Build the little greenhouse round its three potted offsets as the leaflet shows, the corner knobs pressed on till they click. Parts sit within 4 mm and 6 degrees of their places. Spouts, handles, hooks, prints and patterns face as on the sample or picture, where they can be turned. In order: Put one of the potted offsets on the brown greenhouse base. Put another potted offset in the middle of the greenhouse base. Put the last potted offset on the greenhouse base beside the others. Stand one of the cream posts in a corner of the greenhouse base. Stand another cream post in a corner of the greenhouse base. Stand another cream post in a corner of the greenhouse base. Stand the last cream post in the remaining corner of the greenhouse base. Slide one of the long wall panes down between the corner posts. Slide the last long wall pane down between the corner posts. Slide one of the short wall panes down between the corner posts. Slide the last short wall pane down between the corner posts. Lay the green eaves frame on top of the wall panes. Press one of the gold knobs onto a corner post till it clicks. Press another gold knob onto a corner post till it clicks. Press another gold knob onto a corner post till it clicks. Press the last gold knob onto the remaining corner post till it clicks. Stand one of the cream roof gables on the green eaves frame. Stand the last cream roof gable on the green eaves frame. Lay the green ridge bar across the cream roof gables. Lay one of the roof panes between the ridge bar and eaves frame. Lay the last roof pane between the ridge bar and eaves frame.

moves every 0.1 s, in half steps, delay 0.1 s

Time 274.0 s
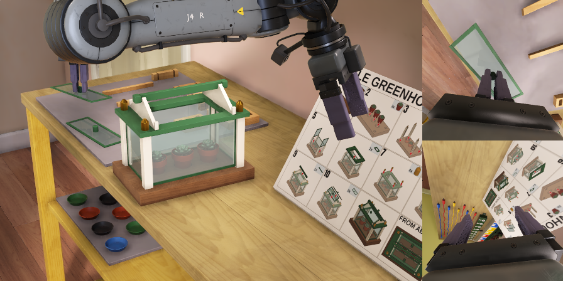C525 R557611502535592485539500592094e458561470 L416656662499599489600501502013e418515694

L572460412480460506500
L575460411479458504500
L575460411479456504500
L573460410478456505500
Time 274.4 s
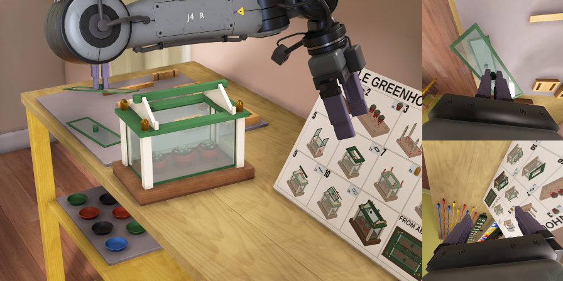C525 R557611502535592485539500592094e458561470 L433647642501597474594507533013e420513696

L575458411478456505500
L575458411480456506500
L575458411480456506500
L575458411480456504500
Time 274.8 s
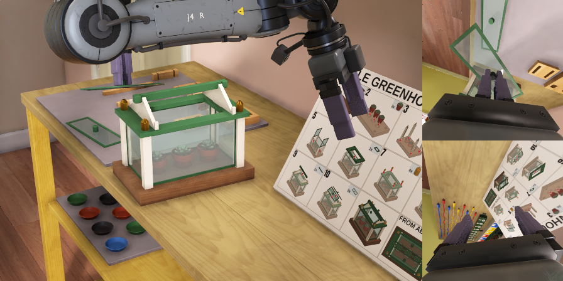C525 R557611502535592485539500592094e458561470 L450637622508591460577519560013e422516695

L574458413480458504500
L574458413482460505500
L574458413485462504500
L570460417485466504500e514546473
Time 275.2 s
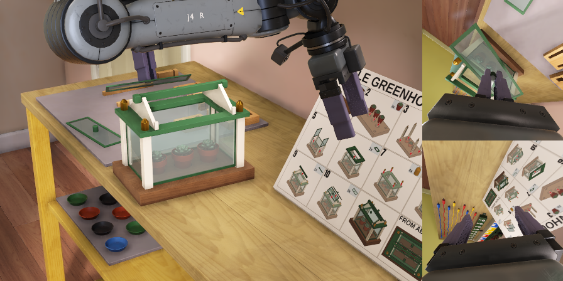C525 R557611502535592485539500592094e458561470 L466628602519586453554531578013e423523692

L560470430488474503500
L547480444490482502500
L529498465495490502500
L514514482497496501500
